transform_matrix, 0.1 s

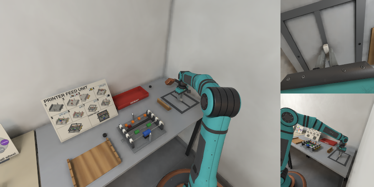R 462 -557 21, 0 0 -100, 28 96 0, 13. Camera 143 375 793, 51 -61 -61, -78 -63 -1
matrix: -0.961 0.278 -0.004 0.462 0.278 0.961 0.001 -0.557 0.004 0.000 -1.000 0.021; gripper: 0.013

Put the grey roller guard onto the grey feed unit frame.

matrix: -0.970 0.244 0.003 0.464 0.244 0.970 0.000 -0.542 -0.003 0.001 -1.000 0.052; gripper: 0.000
